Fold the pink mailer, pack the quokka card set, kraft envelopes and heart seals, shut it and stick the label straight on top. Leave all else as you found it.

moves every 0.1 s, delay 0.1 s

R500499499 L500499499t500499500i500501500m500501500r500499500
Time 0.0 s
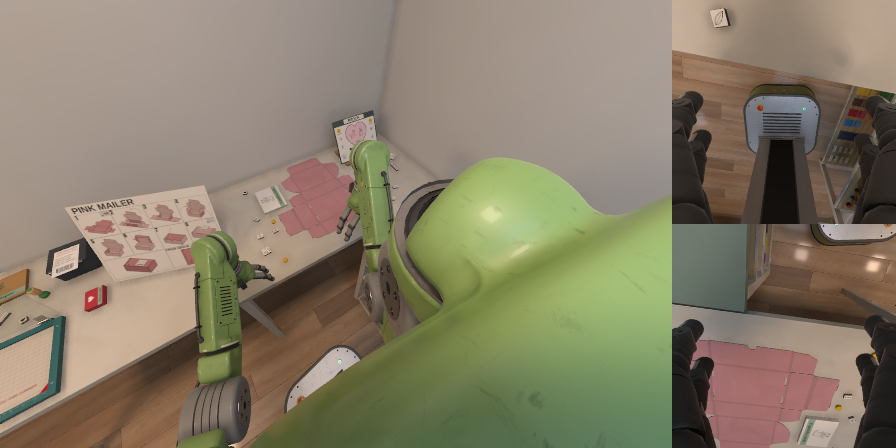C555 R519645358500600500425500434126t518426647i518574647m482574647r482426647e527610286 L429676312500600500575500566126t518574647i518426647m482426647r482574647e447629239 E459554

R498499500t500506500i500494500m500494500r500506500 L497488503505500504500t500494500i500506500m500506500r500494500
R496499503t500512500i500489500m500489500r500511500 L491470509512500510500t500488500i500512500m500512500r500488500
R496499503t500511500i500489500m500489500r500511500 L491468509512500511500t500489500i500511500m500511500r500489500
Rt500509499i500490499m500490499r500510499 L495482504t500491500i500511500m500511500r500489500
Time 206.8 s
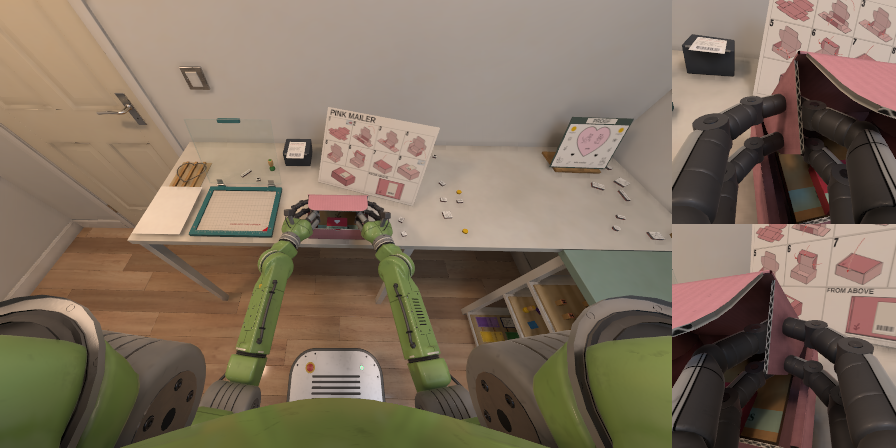C555 R524649370476514596596516522000t519493647i518506645m482506646r482493646e550633234 L477649371530514595595484473000t518508645i518495644m482494644r482507645e449637236 E500556

R497508497508497500500 L502508497508503500500
R497506498507498500500 L501507498507503500500
R499502499504497496500 L500504499505503504500
R501500500501496492500 L498502500502503508500
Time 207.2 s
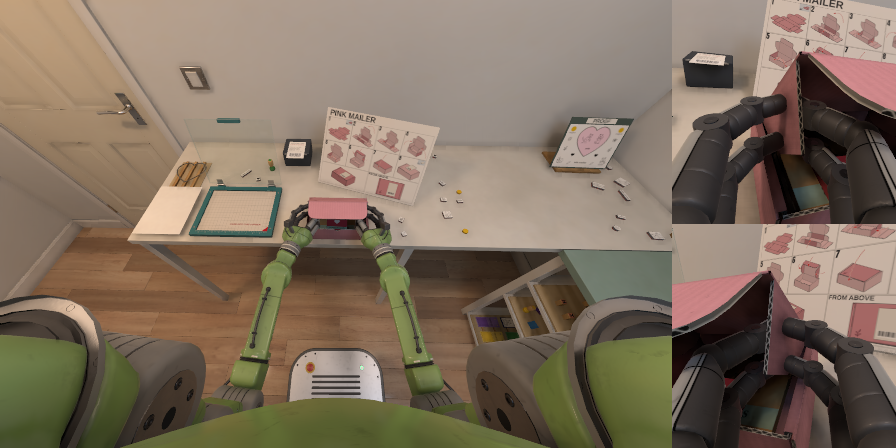C556 R524652369474502597596513525000t518492647i518506645m482506646r482493646e551643232 L477652370531502595594487470000t518509646i518495644m482494644r482507645e449643234 E500556

R503499500500496489500 L497501500500503511500
R503499500499498490500 L497500500500502511500
R501499500499499493500 L498501500500501507500
Ri500471482m500470481 L499501500
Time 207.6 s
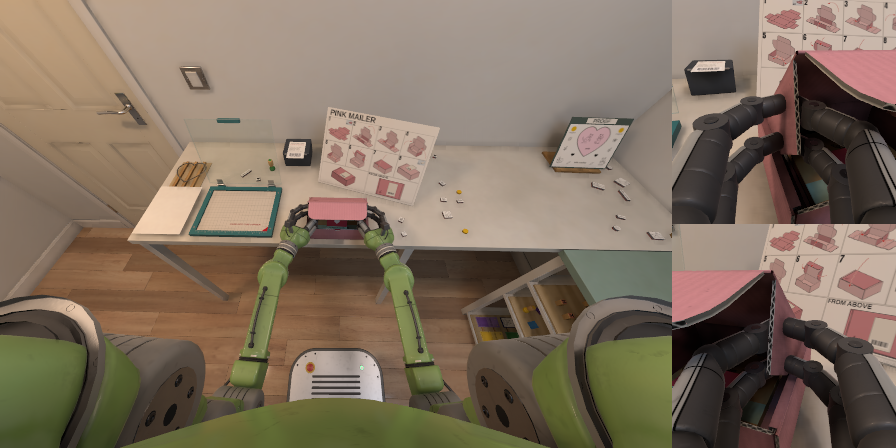C556 R526652369472505596596500528000t518493646i518505645m482506645r482493646e550643232 L476652370533505594594500467000t518508645i518495644m482495644r482507645e449643234 E500556

Li500526485m500525485r500467478
hold
hold
hold
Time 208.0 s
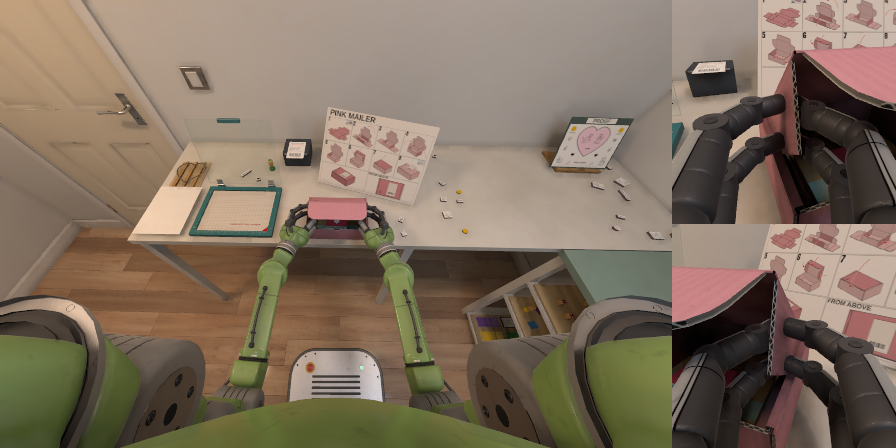C556 R526652369472506596596498528000t518493646i518506645m482505645r482493646e550642232 L475652370533506594594502467000t518508645i518495644m482495644r482508645e449643234 E500556

R499500500
R499500501
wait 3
Lt500489495i500514494m500513494r500482491
Lt500501500i500501500m500501500r500499500
Ri500471483r500534477 Li500499500m500499500r500501500
Lt500501500i500499500m500499500r500501500
Lt500501499i500498499m500498499r500501499
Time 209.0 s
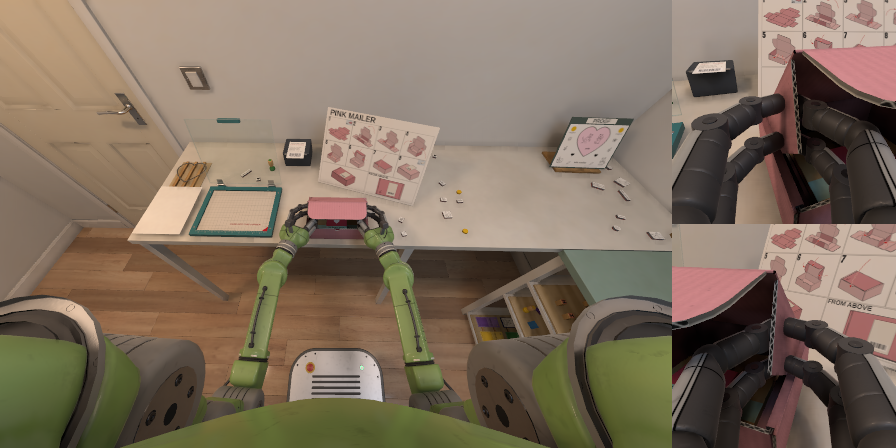C555 R526652369472506596596498528000t519493646i518506645m482506645r482493646e550643232 L475652370533506594594502467001t519510646i518493645m482493644r482510646e449643234 E500556

Lt500502500i500498500m500498500r500502500
Lt500509500i500489501m500489501r500509500
Lt500509501i500488502m500488502r500509501
L500499499t500507501
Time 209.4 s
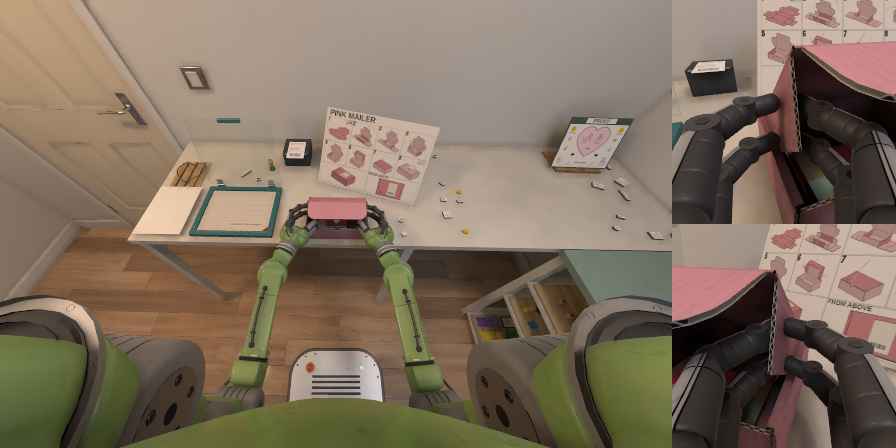C556 R526652369472506596596498528000t519493646i518506645m482505645r482493646e550643232 L476652370533506594594502467013t519516646i518486645m482487645r482515646e449643234 E500556

Lm500495501r500504500
Lr500502500
Lt500501500
Rt500525484m500471482r500534476
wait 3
L498500492500507500500
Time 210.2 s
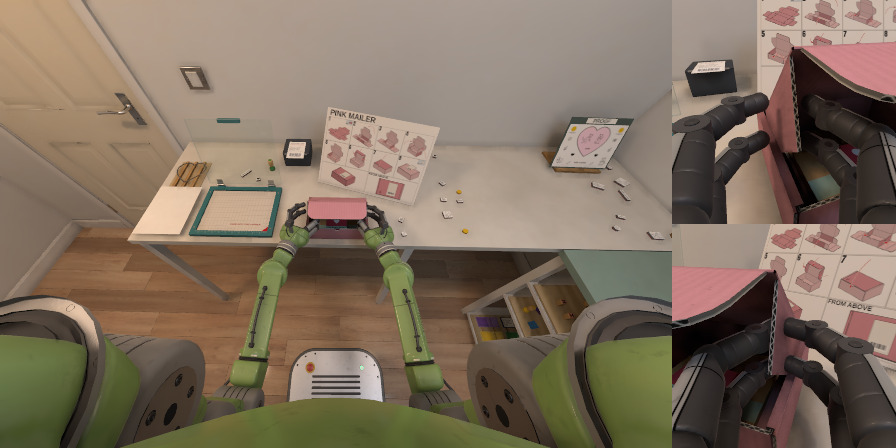C556 R526652369472506596596498528000t519493646i518506645m482506645r482493646e550643232 L476652370533506594594503467025t519521647i518480646m482480646r482520646e449643234 E500556

L495498480499519500500
L489493471499528500500
L480488470495529500500
L472484475489526501500
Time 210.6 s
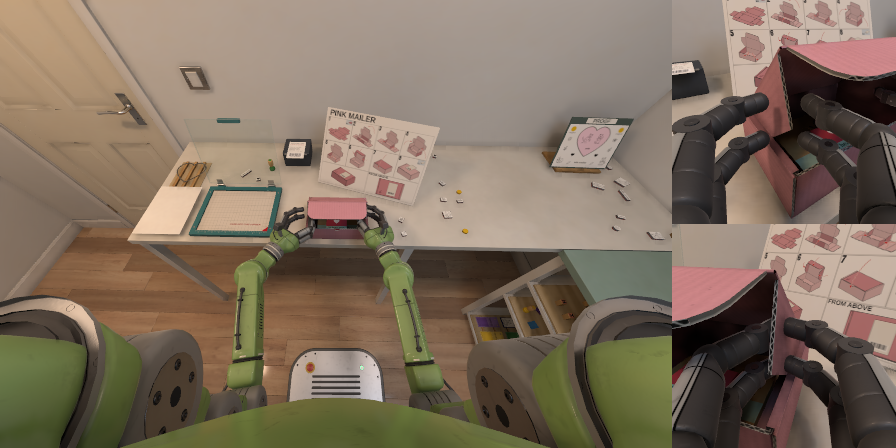C555 R526652369472506596596498528000t519493646i518506645m482506645r482493646e550643232 L473651361557507582582502442025t519521647i518480646m482480646r482521646e452643234 E500556

L465477488480517502500
L463475500475508504500
L474482503481502504500
hold
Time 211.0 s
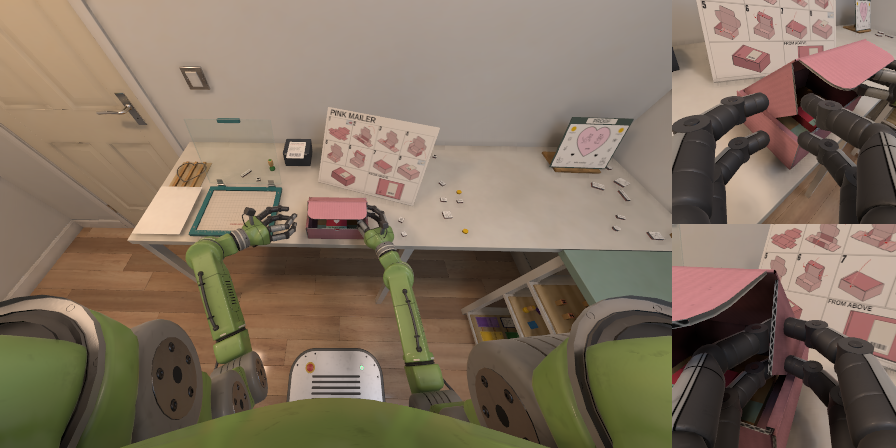C556 R526652369472506596596498528000t519493646i518506645m482506645r482493646e550643232 L460643357572528564569486429025t519521647i518480646m482480646r482521646e449643247 E500556

hold
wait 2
Rm500471483r500535475
L500500500
L500500501
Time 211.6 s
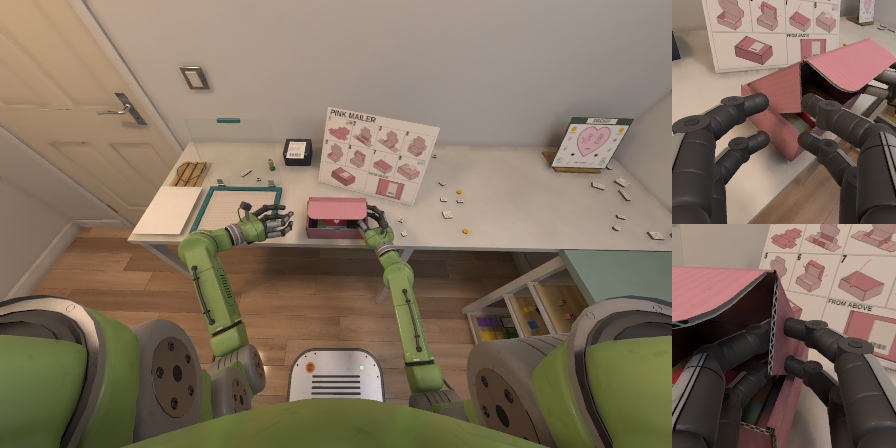C556 R526652369472506596596498528000t519493646i518506645m482506645r482493646e550643232 L459642357571531563569484429025t519521647i518480646m482480646r482521646e447642251 E500556

hold
hold
L500497501498500500500i500499500m500499500r500501500
L498483514486498503500t500506500i500493500m500493500r500506500
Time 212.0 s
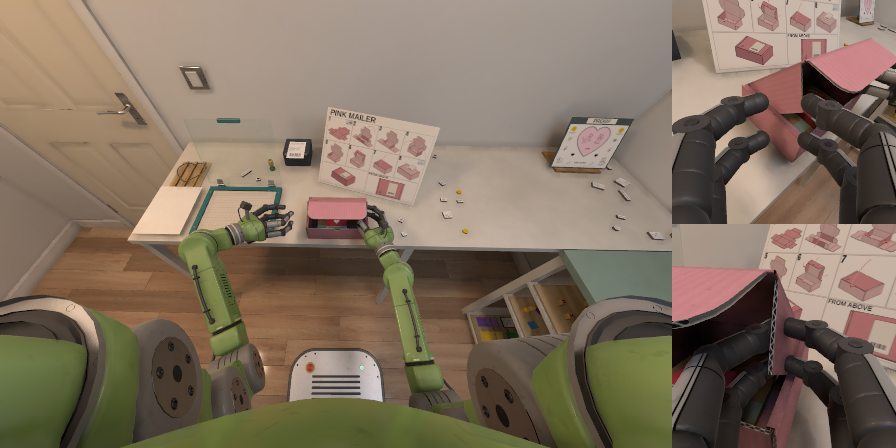C556 R526652369472506596596498528000t519493646i518506645m482506646r482493646e550643232 L459642357571531563569484429025t519521647i518480646m482480646r482521646e447642251 E500556

L497468529474496506500t500512500i500488500m500488500r500512500
L504466541469496507500t500516500i500484500m500484500r500516500
L515476544470497506500t500517500i500482500m500482500r500518500
L528491541476501504500t500517500i500482500m500482500r500518500
